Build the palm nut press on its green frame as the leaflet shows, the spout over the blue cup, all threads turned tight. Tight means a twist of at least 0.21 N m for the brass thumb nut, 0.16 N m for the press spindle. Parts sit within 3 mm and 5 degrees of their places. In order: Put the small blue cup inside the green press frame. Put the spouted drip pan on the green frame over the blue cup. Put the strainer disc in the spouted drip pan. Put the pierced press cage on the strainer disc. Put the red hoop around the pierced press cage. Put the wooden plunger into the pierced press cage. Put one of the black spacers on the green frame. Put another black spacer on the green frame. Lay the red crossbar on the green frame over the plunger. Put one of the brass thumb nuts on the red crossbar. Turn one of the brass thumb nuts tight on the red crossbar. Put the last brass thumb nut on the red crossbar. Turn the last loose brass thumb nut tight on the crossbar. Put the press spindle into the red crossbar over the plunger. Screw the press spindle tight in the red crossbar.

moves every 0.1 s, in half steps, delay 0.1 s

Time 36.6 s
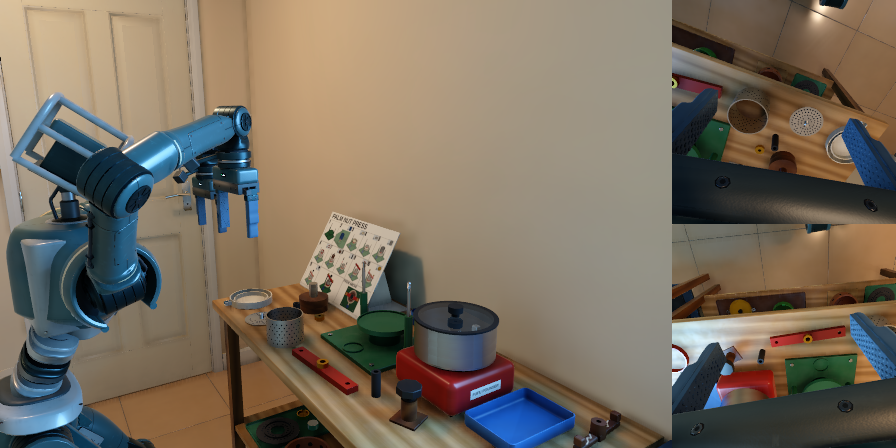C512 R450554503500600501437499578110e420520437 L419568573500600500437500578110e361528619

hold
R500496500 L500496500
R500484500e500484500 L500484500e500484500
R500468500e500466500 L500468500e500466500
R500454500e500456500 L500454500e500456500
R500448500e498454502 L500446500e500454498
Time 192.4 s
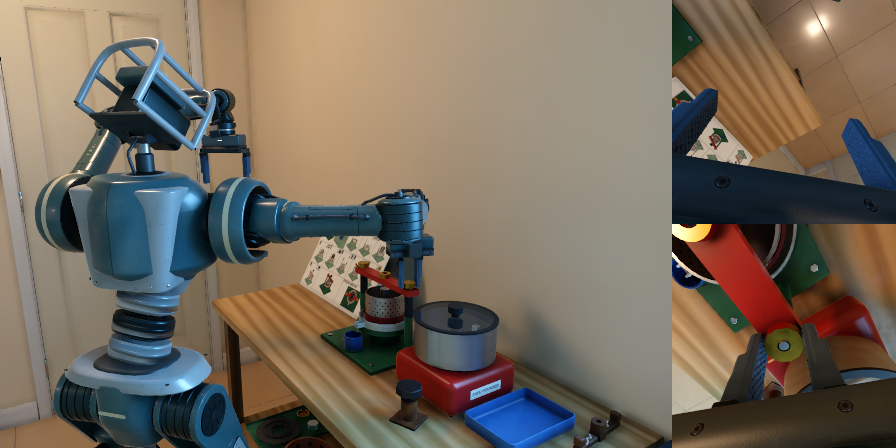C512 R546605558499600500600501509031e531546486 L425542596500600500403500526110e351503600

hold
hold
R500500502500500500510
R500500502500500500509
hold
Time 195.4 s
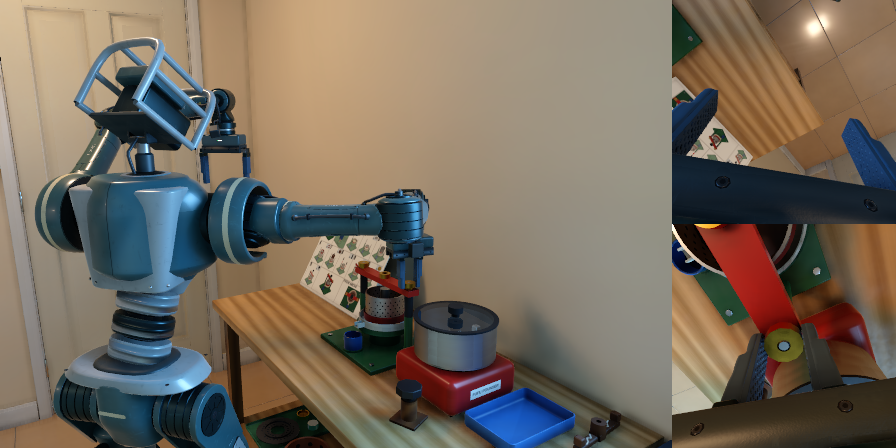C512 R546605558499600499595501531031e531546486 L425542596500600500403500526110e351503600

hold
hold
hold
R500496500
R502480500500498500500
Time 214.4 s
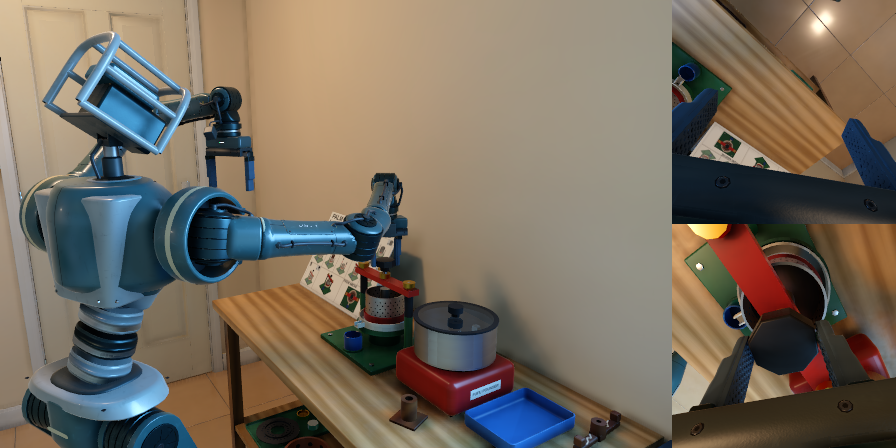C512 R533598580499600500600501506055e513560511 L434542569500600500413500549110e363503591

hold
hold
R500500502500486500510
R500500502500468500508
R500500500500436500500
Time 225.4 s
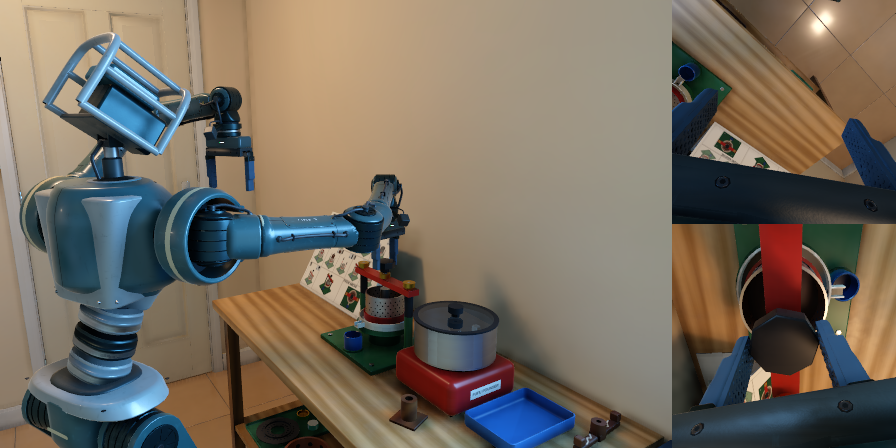C512 R533599581498600499413498450055e514556510 L434542569500600500413500549110e363503591

R500500498500610498500
R500500498500610498500
R500500498500610498500
R500500498500612498500e500502500
R500500498500610498500
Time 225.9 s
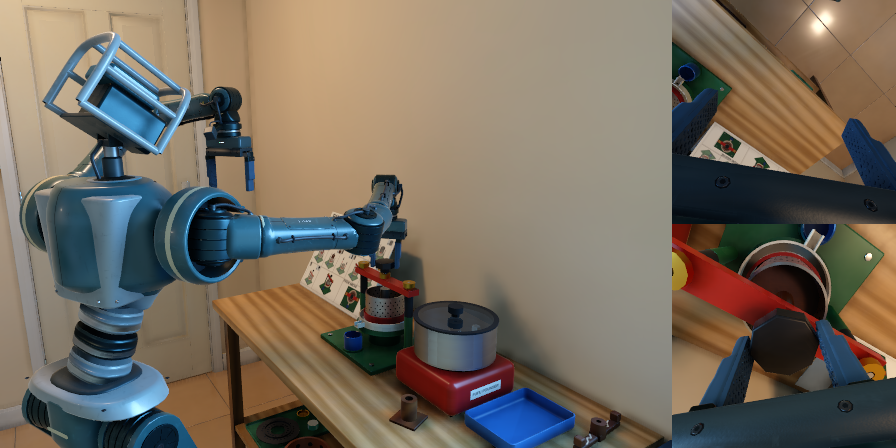C512 R533599581499600500412499547055e514558510 L434542569500600500413500549110e363503591

R500500498500612500500
R500500500500612500500e500498502
R498500500500610500500
R498500500500612500500
R498500500500612500500
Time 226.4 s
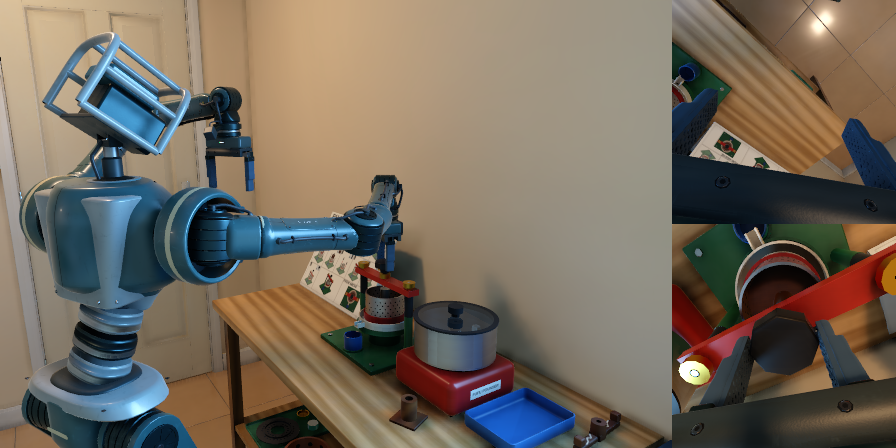C512 R533599581499600500493500600055e513558510 L434542569500600500413500549110e363503591

R498500500500612500500
R500500500500612500500
R500500500500610502500e498504500
R500500500500610500500
R500500500500610500500
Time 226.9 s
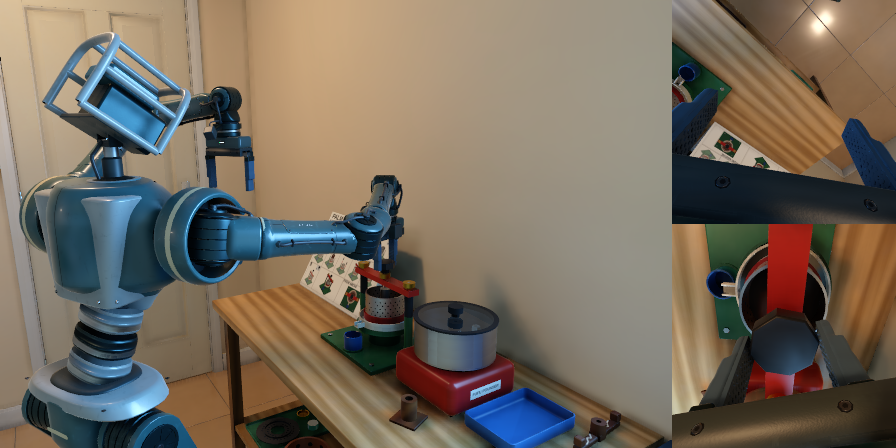C512 R533599580499600500581501558055e513560511 L434542569500600500413500549110e363503591

R500500500500604500500
R500498500502566500500
R500498502502526500500e502498498
hold
R500498502500500500500
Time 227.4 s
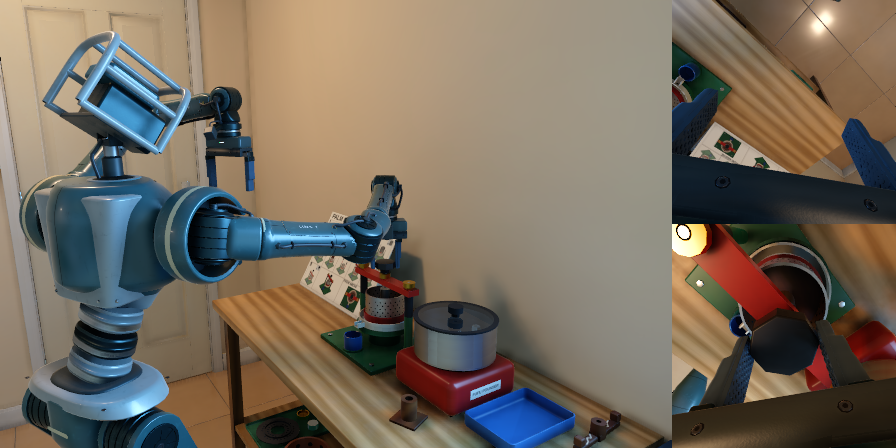C512 R533599580499600500600501502055e513561511 L434542569500600500413500549110e363503591

hold
hold
R500498500500498500510
R500498500500498500508
hold
R500500500500500500500
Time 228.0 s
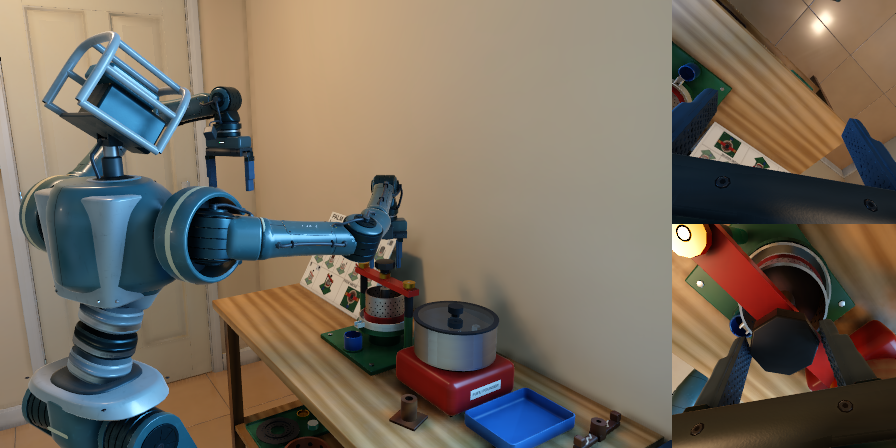C512 R533599580499600500600501502063e513561511 L434542569500600500413500549110e363503591

R500502500500494500500
R500502500500458500500
R500500500500418500500
R500500500500398500500
R500500500500394500500e503488497
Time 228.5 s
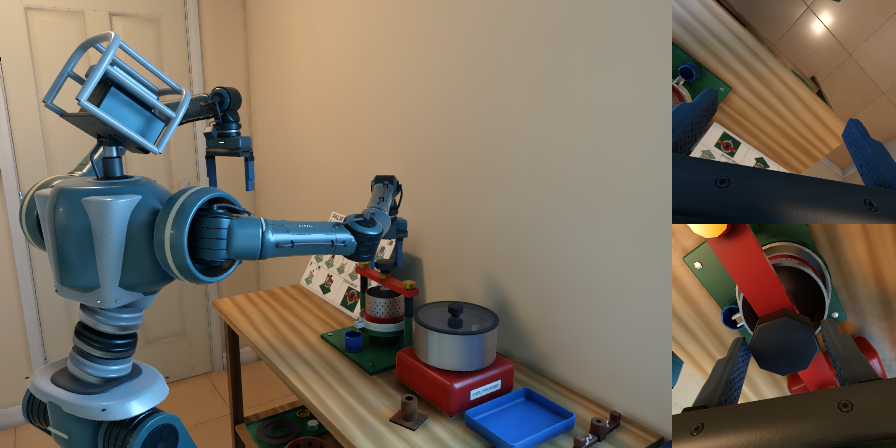C512 R533599580499600500591501541063e513561511 L434542569500600500413500549110e363503591

R500500500500394500500
R500500500500396500500
R500500500500392500500
R500500500500394500500
R500500500498394500500
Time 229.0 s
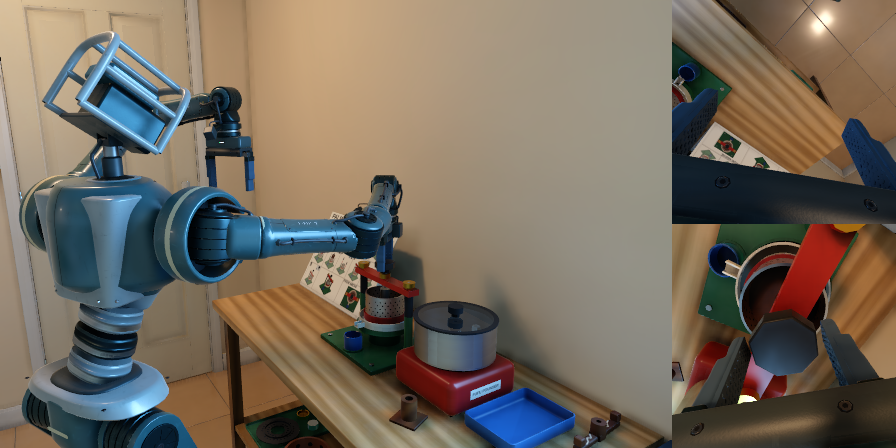C512 R533599581499600500517500599063e513559510 L434542569500600500413500549110e363503591

R500500500498396500500
R500500500500392500500e502492500
R500500500500394500500
R500500500500394500500
R500500500500394500500
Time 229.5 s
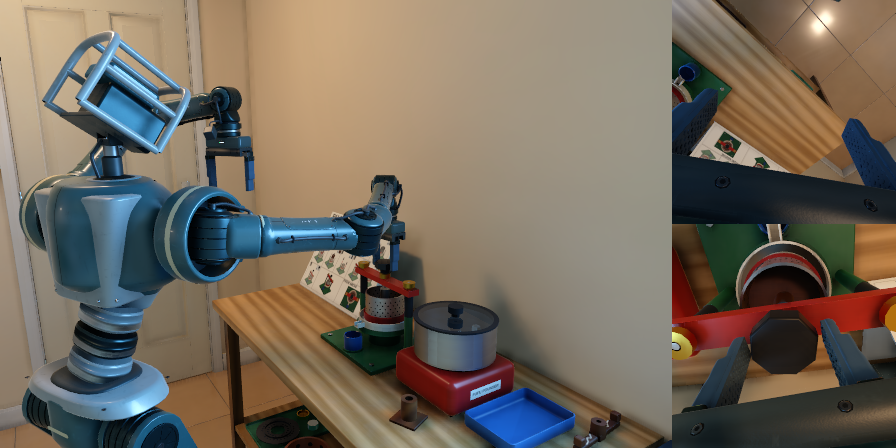C512 R533599580499600500429499570063e513558510 L434542569500600500413500549110e363503591

R500500500500394500500
R500500500500394500500e502492500
R500500500500394500500
R500500500500394500500
R500500500500394500500
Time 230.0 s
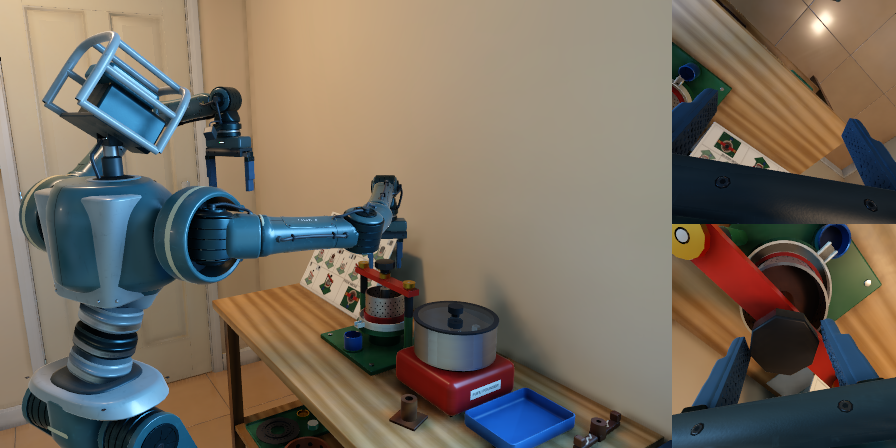C512 R533599581499600500402499480063e514557510 L434542569500600500413500549110e363503591

R500500500500394500500
R500500500500392500500e502490500
R500500500500394498500
R500500500500394498500
R500500500498394500500
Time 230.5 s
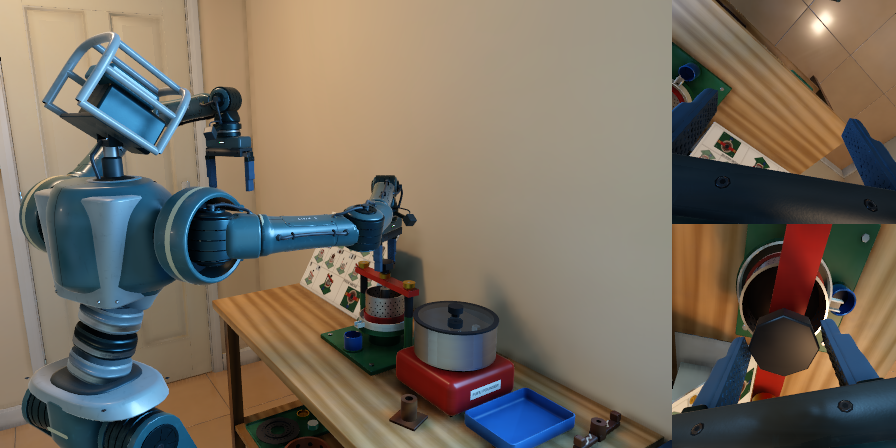C512 R533599581499600500461500408063e514555510 L434542569500600500413500549110e363503591

R500500500498392500500
R500500500500402500500
R500500500500438500500
R500500500500478500500
R500500500500496500500
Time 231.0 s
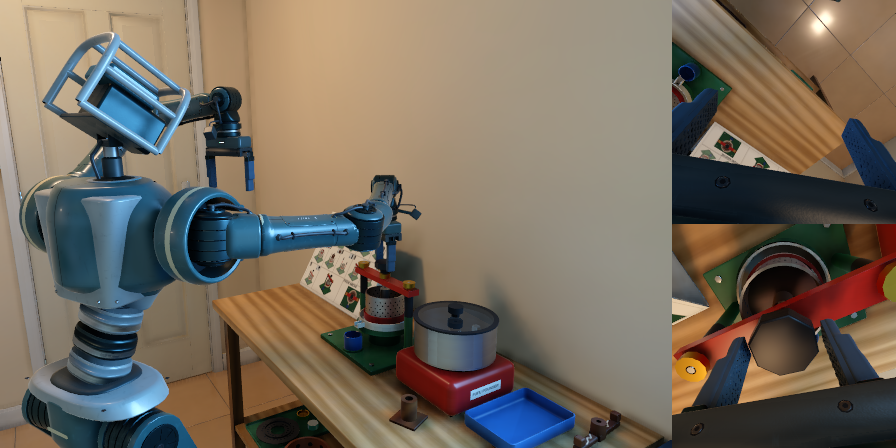C512 R533599580499600500536500407063e514555510 L434542569500600500413500549110e363503591

R500500500500500500492
hold
R500500500500500500492
R500500500500500500492
hold
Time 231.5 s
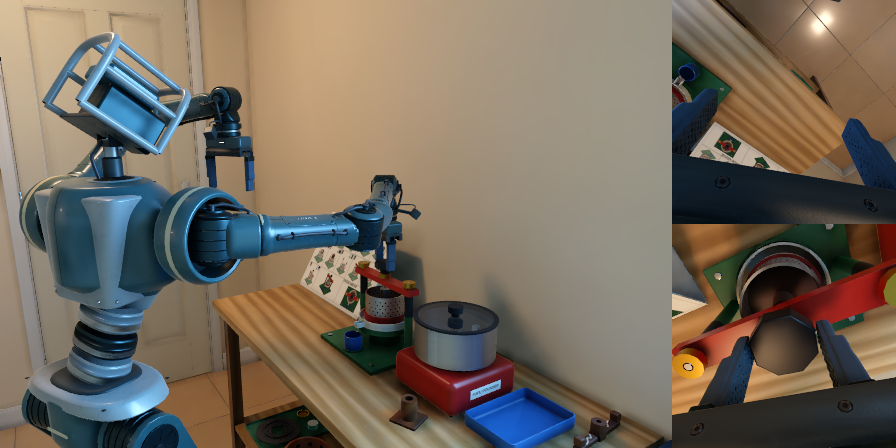C512 R533599580499600500536500407055e514555510 L434542569500600500413500549110e363503591

R500500500500500500492
R500500500500508500500
R500500500500544500500e500498498
R500500500500582500500
R500502500500602500500
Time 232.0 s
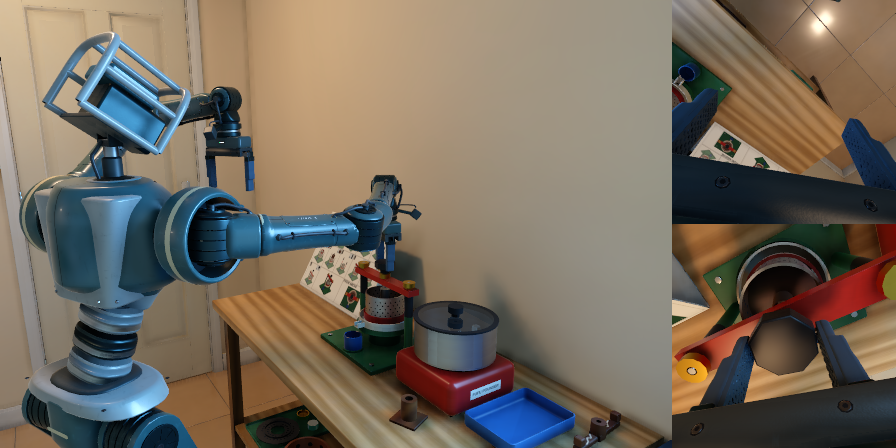C512 R533599581499600500516500401055e514555510 L434542569500600500413500549110e363503591

R500502500502608500500e502502500
R500502500502608500500
R500500500502606500500
R500500500502608500500
R500500500500608500500e500500498
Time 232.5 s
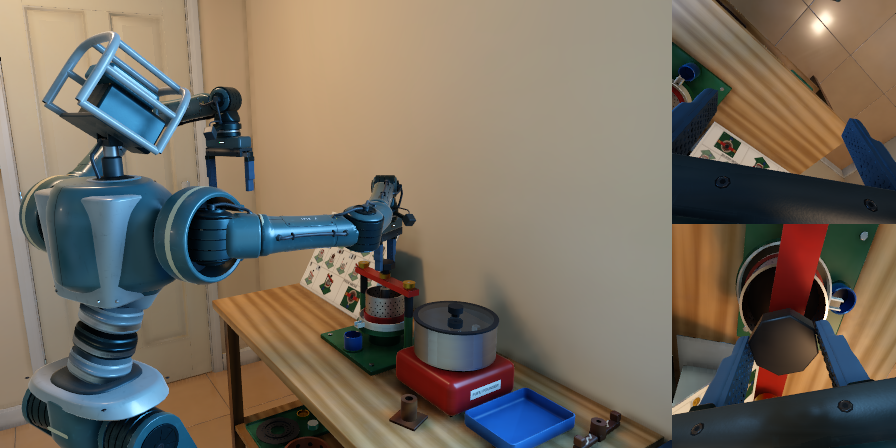C512 R533599581499600500427499431055e514556510 L434542569500600500413500549110e363503591

R500500500500608498500
R500500500500606498500
R500500500500606498500
R500500500502606498500
R500500500502606498500e502502498
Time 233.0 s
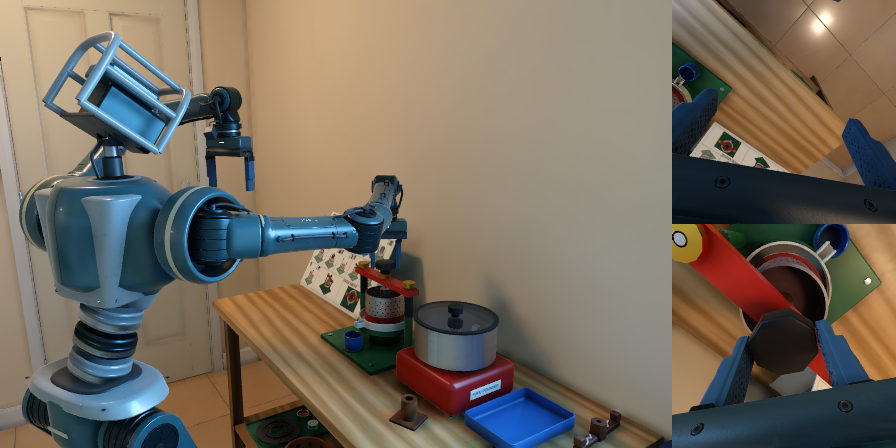C512 R533600581498600500402498522055e513558510 L434542569500600500413500549110e363503591

R500500500500608498500
R500500500500608500500
R500500500500608500500
R500500500500608500500e500500502
R500500500500608500500
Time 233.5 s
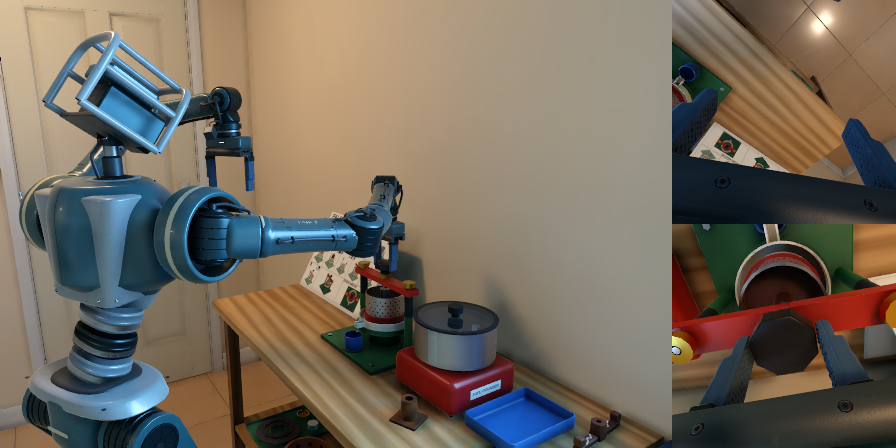C512 R533600581499600500463499593055e513559510 L434542569500600500413500549110e363503591

R500500500500608500500
R500500500500606500500
R500500500500608500500
R500500500500606500500e500500498
R500500500500606500500
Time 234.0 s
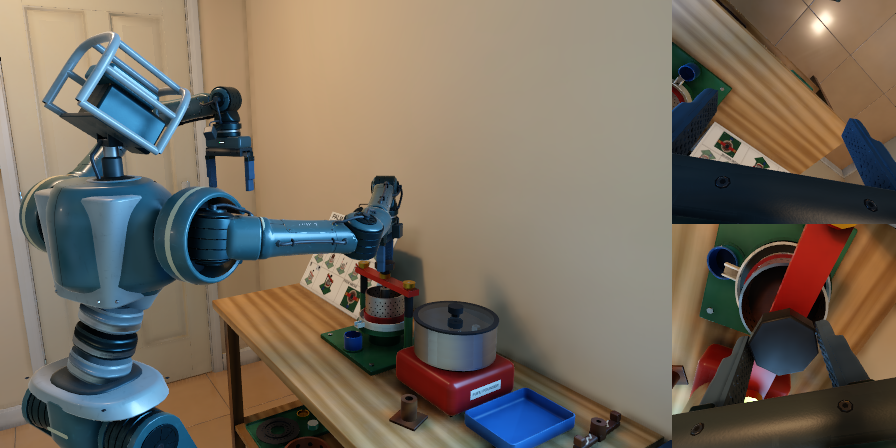C512 R533600580499600500557501582055e513560510 L434542569500600500413500549110e363503591

R500500500500608500500
R500500500500608500500
R500500500500600500500
R500500500500564500500
hold
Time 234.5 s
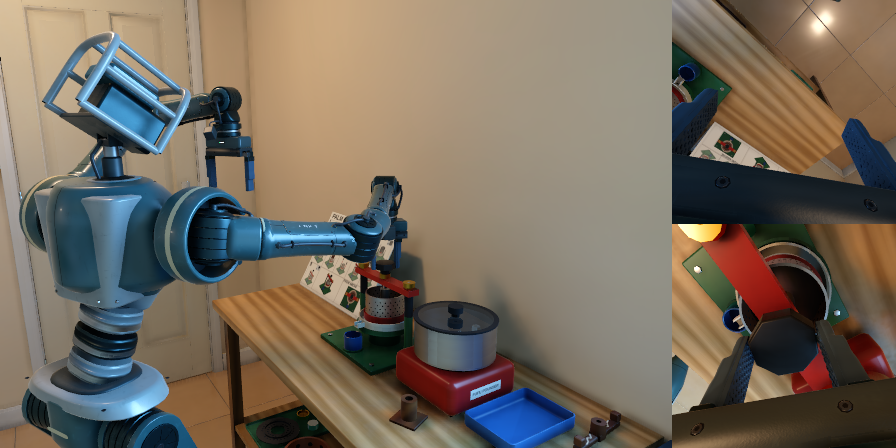C512 R533600580499600500600501504055e513562511 L434542569500600500413500549110e363503591

hold
hold
R500500500500500500510
R500500500500500500508
hold
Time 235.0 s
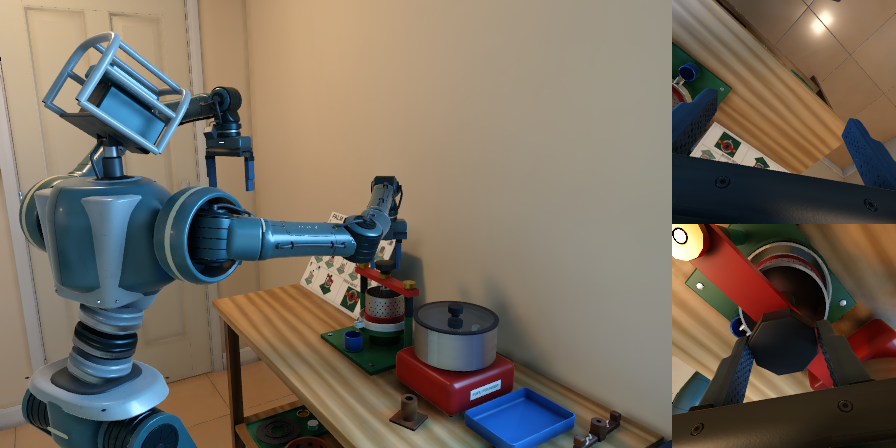C512 R533600580499600500600501500063e512562511 L434542569500600500413500549110e363503591

hold
R500500500500478500500e503490495
R500500500500436500500
R500500500500404500500
R500500500500392500500
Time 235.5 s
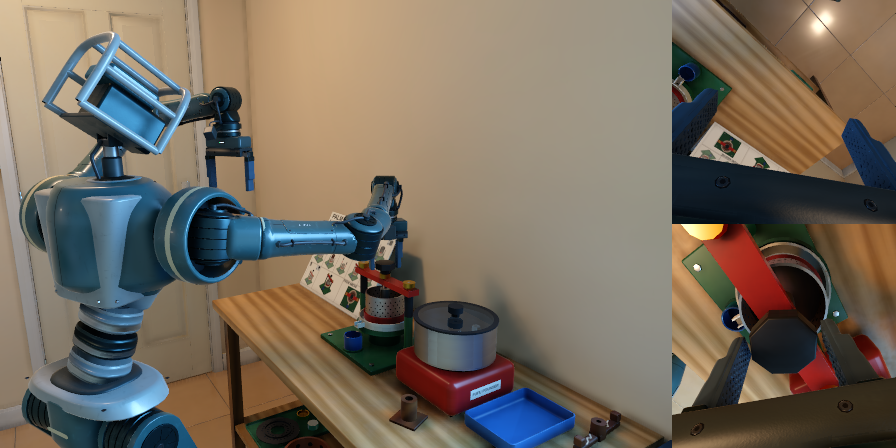C512 R533600580499600500592501539063e513560511 L434542569500600500413500549110e363503591

R500500500500392500500
R500500500500392500500
R500500500500394500500
R500500500500392500500
R500500500500416500500e502492500
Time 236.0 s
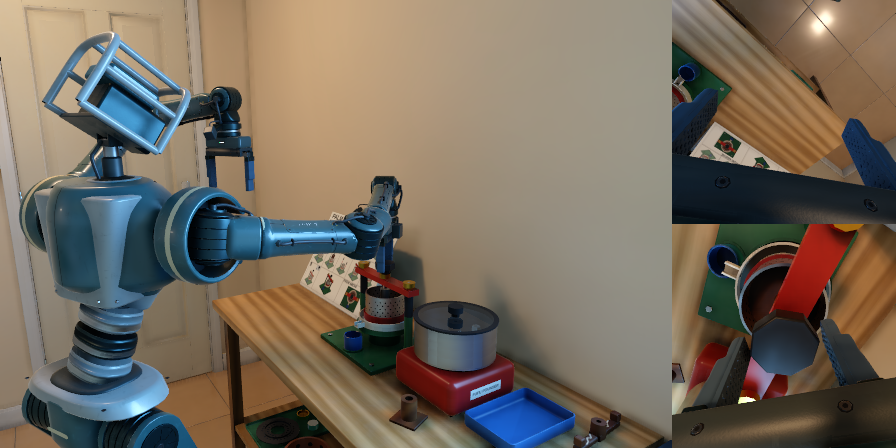C512 R533600581499600500519500598063e513560510 L434542569500600500413500549110e363503591

R500500500498458500500
R500500500500488500500
hold
R502500500500500500492
hold
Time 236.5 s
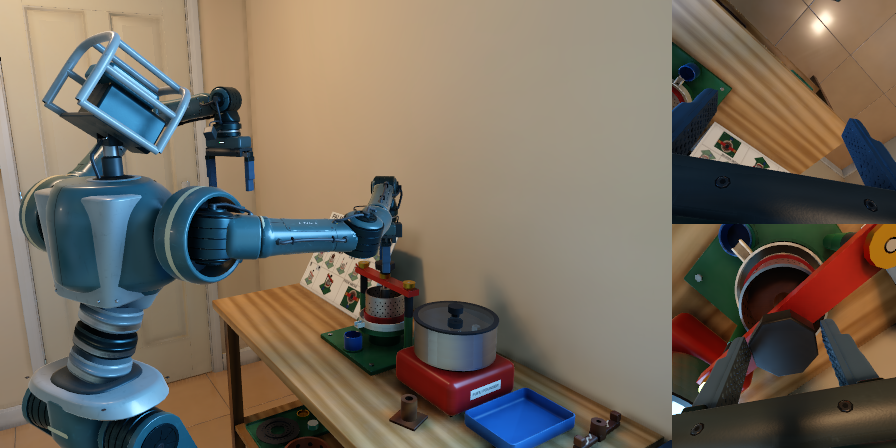C512 R533600580499600500499500600059e513559510 L434542569500600500413500549110e363503591

R500500500500500500492
R498500500500500500492
hold
R500500500500500500492
R500500500500524500500
R500500500500566500500
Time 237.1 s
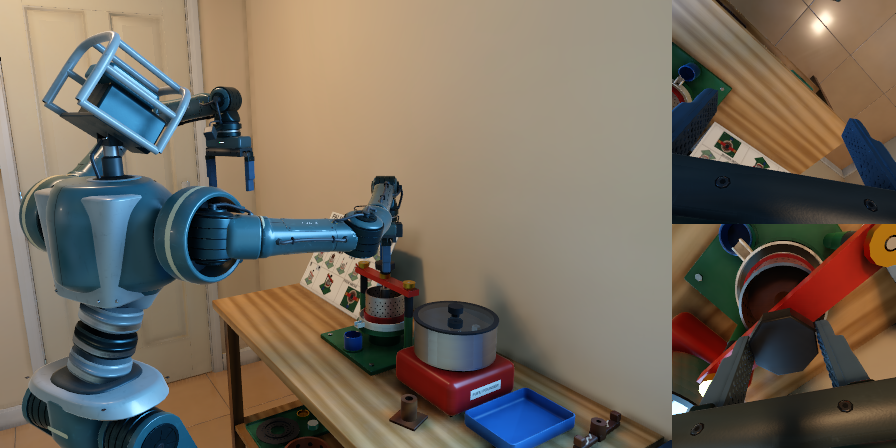C512 R533600580499600500505500600055e513559510 L434542569500600500413500549110e363503591

R500500500500596500500
R500500500500608500500e500500500
R500500500500612500500
R500500500500612500500
R500500500500588500500
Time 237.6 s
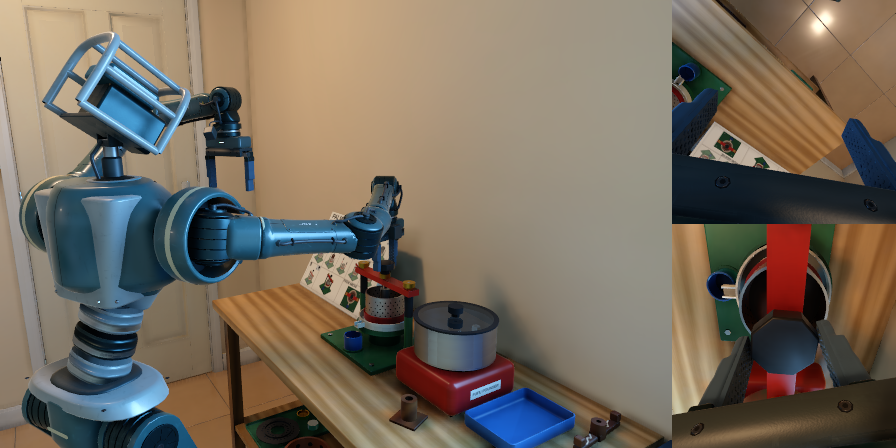C512 R533600581499600500582501557056e513560511 L434542569500600500413500549110e363503591

R502500498500548500500
hold
hold
hold
R500500500500502500510
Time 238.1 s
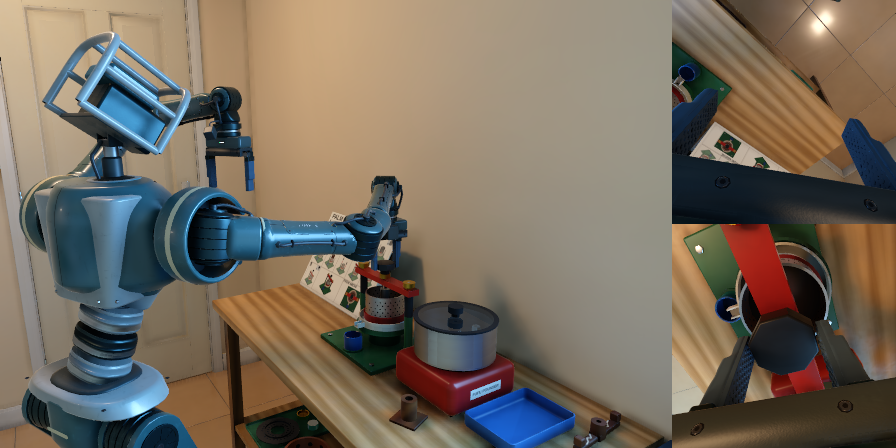C512 R533600580499600500592501540055e513561511 L434542569500600500413500549110e363503591

R500500500500502500509
hold
hold
R500500500500484500500
R500500500500452500500
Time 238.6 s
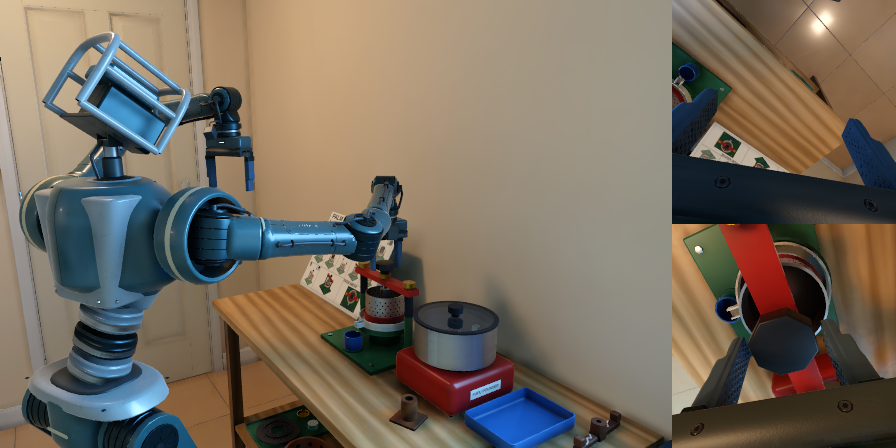C512 R533600580499600500590501543064e513561511 L434542569500600500413500549110e363503591

R500500500500430500500
R500500500500422500500
R500500500500422500500e502492500
R500500500500422500500
R500500500500440500500
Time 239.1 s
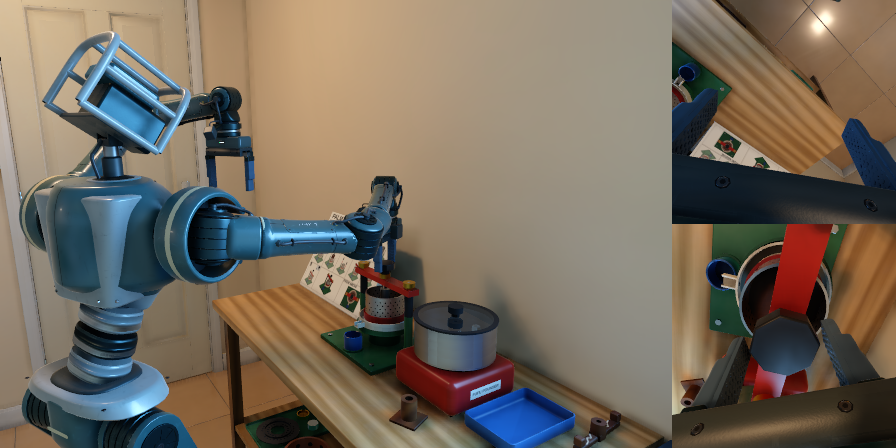C512 R533600580499600500543500590064e513559510 L434542569500600500413500549110e363503591

R500500500500470500500
hold
hold
R500500500500500500492
hold
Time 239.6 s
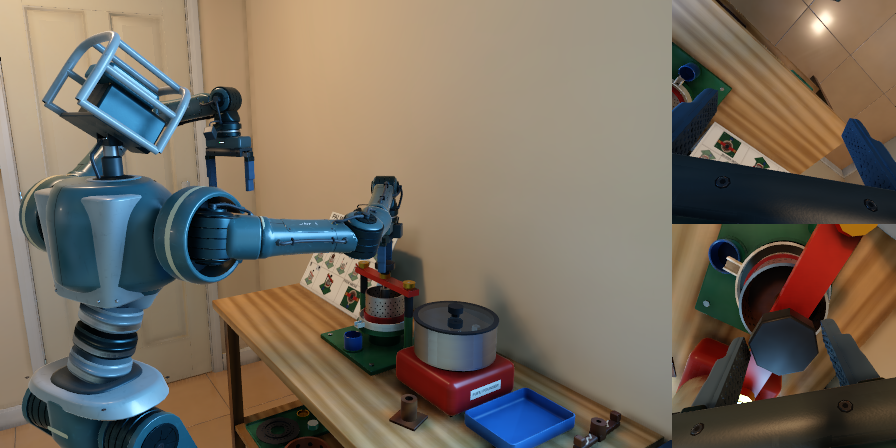C512 R533600580499600500531500595062e513559510 L434542569500600500413500549110e363503591

hold
R500500500500502500492
hold
R500500500500500500492
R500500500500524500500
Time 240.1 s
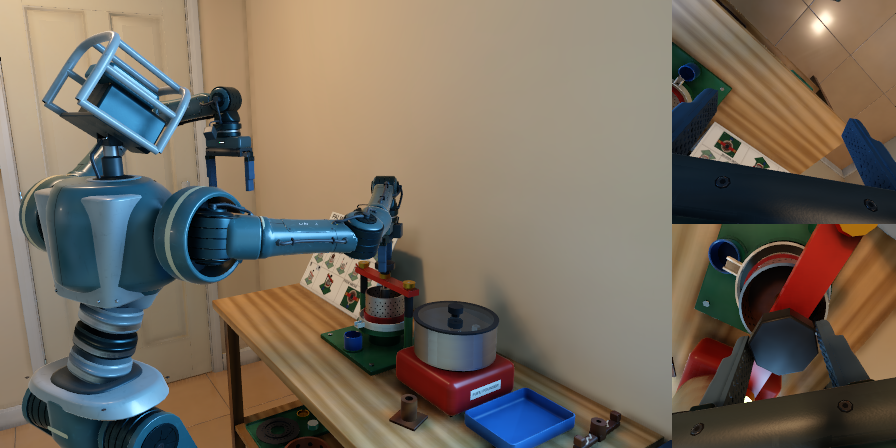C512 R533600580499600500530500595055e513559510 L434542569500600500413500549110e363503591

R500500500500566500500
R500500500500600500500e500500500
R500500500500608500500
R500500500500610500500
R500500500500612500500
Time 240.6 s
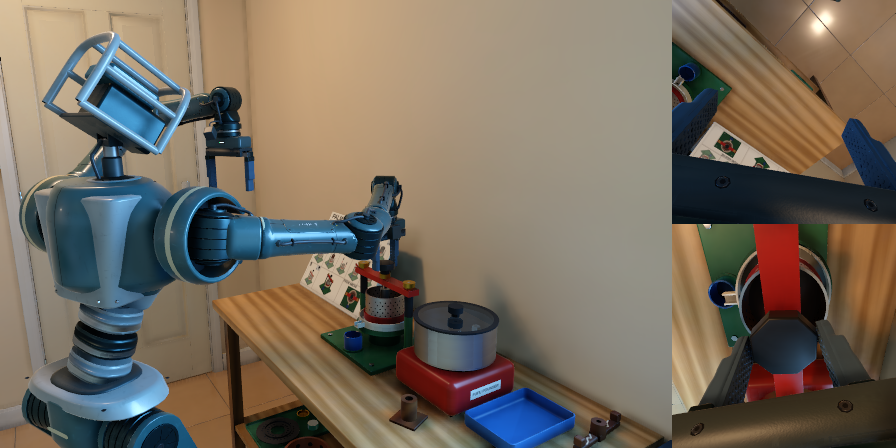C512 R533600581499600500588501547056e513560511 L434542569500600500413500549110e363503591

R502500498500590500500
R502502498500548500500
hold
hold
R500500500500504500515
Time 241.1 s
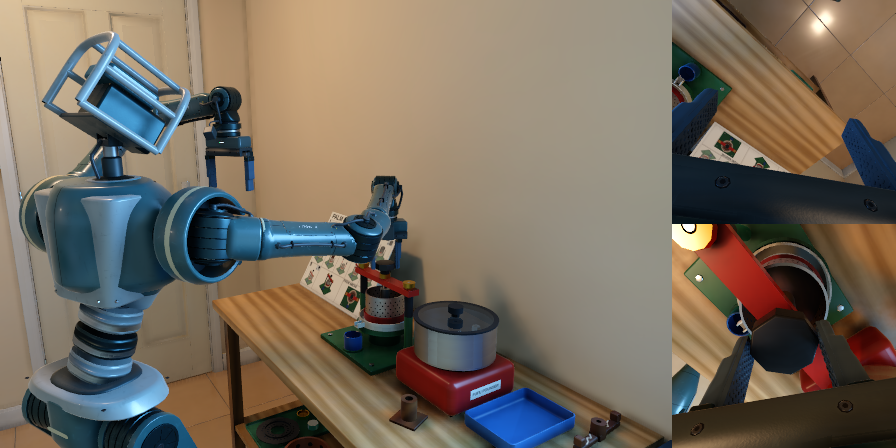C512 R533600580499600500600501509055e513561511 L434542569500600500413500549110e363503591

hold
hold
hold
R500496500
R500478500500498500500
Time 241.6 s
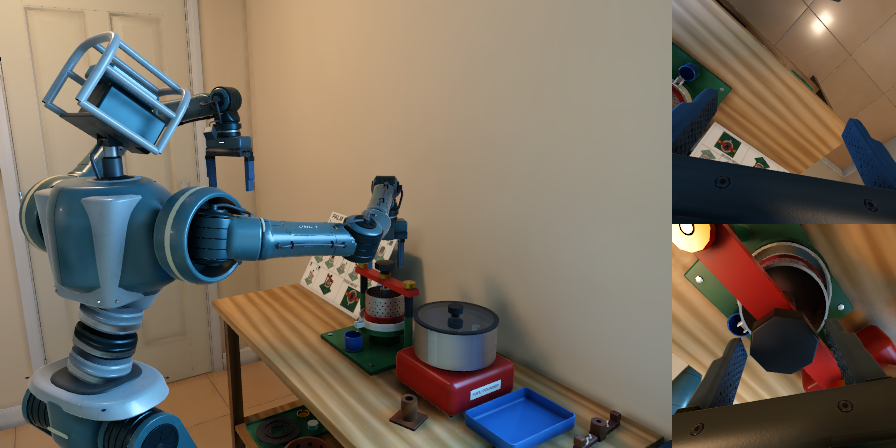C512 R533600580499600500600501507070e513561511 L434542569500600500413500549110e363503591

R500456498500494500500
R494452489500486498500e508472488
R486462474500478498500e515480474
R476478454500470500500e520502453
R467494442500466500500e522516440
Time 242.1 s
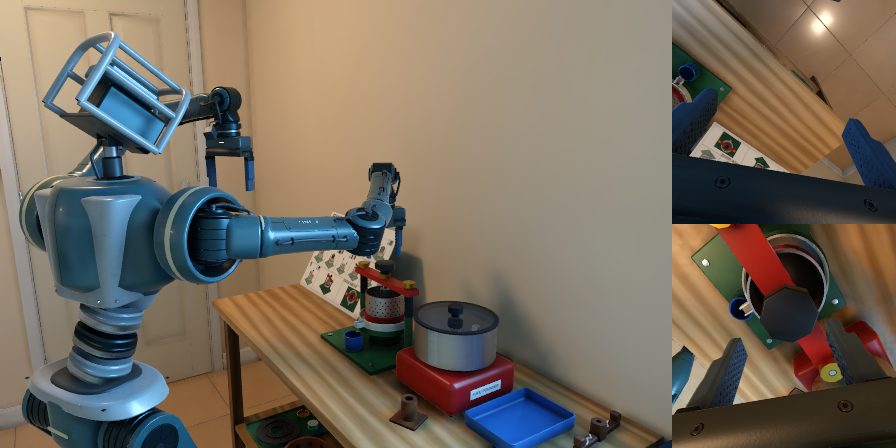C512 R530590575500600500597500523070e515558506 L434542569500600500413500549110e363503591

R462504437500464500500e522508432
R458506438500464500500e519498430
R454502440498464500500e515492437
R451496443498464502500
R450484448498464502500
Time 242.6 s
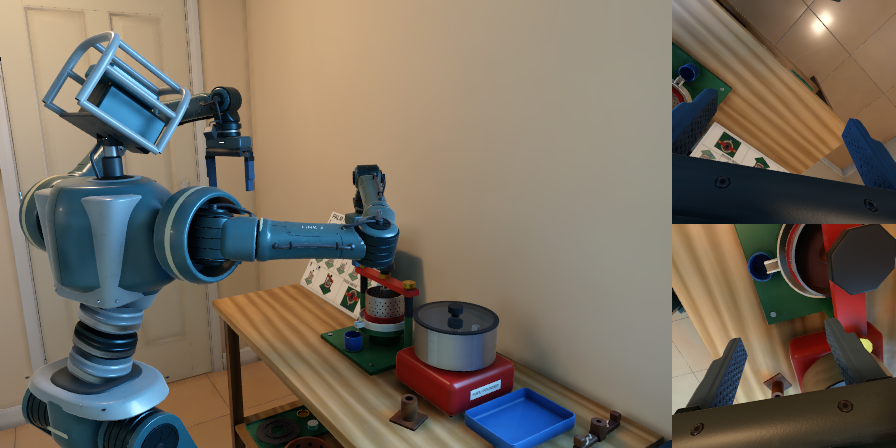C512 R519590559500600500585500553070e520558489 L434542569500600500413500549110e363503591

R449476456500466500500e506480462
R457474471500472500500e505472474
R466480483498482500500e502476491
R480490492498490502500
hold
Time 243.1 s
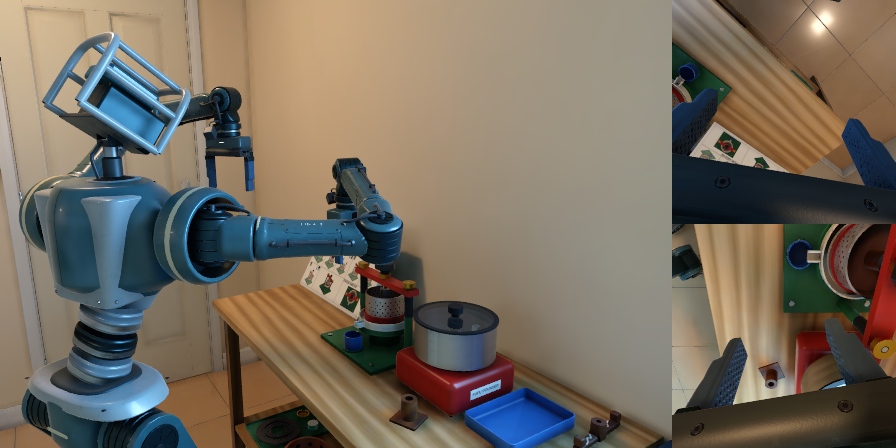C512 R509585552500600500571500570070e521553483 L434542569500600500413500549110e363503591

R500500500500500500500
hold
hold
hold
hold
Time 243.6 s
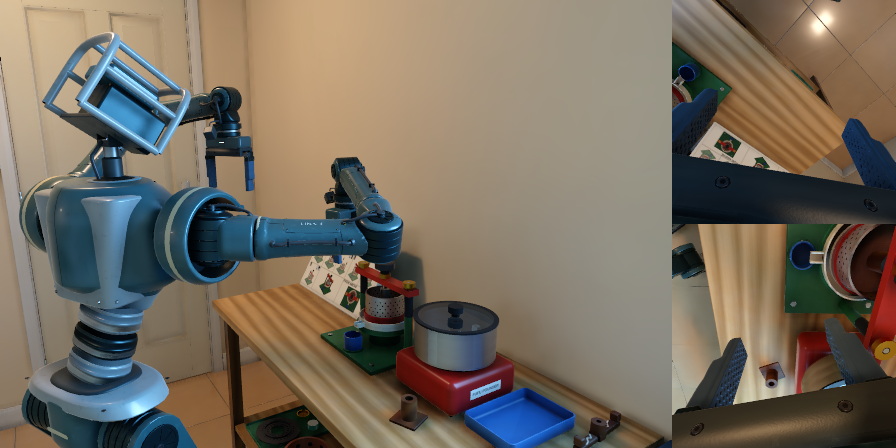C512 R509585552500600500571500570070e521553483 L434542569500600500413500549110e363503591

hold
hold
hold
hold
hold
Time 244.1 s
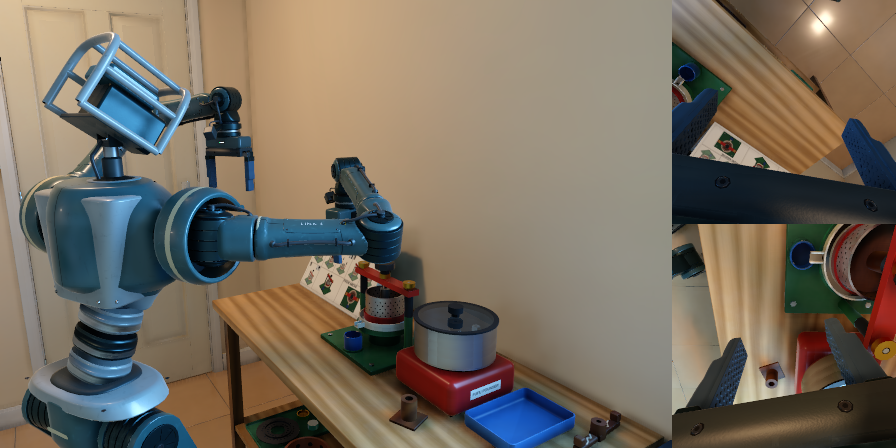C512 R509585552500600500571500570070e521553483 L434542569500600500413500549110e363503591

done
